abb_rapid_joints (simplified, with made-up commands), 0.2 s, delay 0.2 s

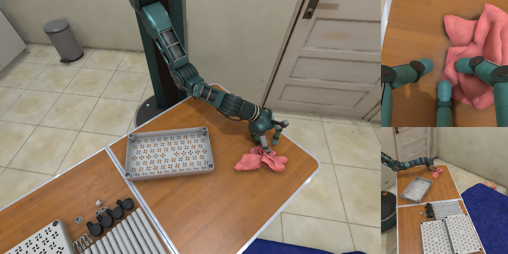R joints -46 40 68 48 -68 97, 460 526 708, 27 45 -85, 49 -82 -28, 29, tips 0 -25 152, 22 13 152, -15 9 149. Torso joints 439. Camera 904 305 1394, -58 -11 -81, -14 99 -3
MoveAbsJ [-45.8,40.0,68.3,48.1,-67.8,96.8], v10, fine, tool0;
g_MoveTo 29.1;
Set_thumb [0.0,-25.3,152.5];
Set_index [22.5,13.0,152.5];
Set_middle [-15.0,8.6,149.3];
Set_torso [439.1];

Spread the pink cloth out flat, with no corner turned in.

MoveAbsJ [-44.4,32.3,82.5,46.4,-73.6,102.8], v300, fine, tool0;
g_MoveTo 41.4;
Set_thumb [0.0,-25.7,153.2];
Set_index [22.6,12.6,152.5];
Set_middle [-31.5,18.0,155.8];
